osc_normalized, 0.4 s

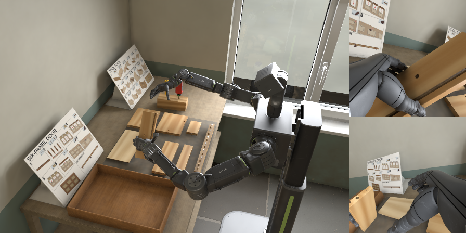R 668 -191 1062, -7 89 -45, 99 10 6, 81, tips 13 -11 103, 18 89 104, 3 89 105, -11 90 102, -24 88 85. L 666 58 953, 1 -89 -45, -100 -2 2, 74, tips 11 3 105, 17 -84 105, 3 -84 106, -11 -84 102, -23 -80 90. Base. Camera 132 1392 2134, 22 -78 -58, -96 -28 2

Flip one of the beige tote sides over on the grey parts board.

[0.001, 0.003, 0.004, -0.434, -0.081, 0.076, -1.00, 0.000, 0.000, 0.000, 0.000, 0.000, 0.000, 0.000, 0.000, 0.000, 0.000, 0.000, 0.000, 0.000, 0.000, 0.000, 0.000, 0.023, -0.086, 0.428, -0.009, -0.013, -0.47, 0.000, 0.000, 0.000, 0.000, 0.000, 0.000, 0.000, 0.000, 0.000, 0.000, 0.000, 0.000, 0.000, 0.000, 0.000, 0.000, 0.000, 0.000]
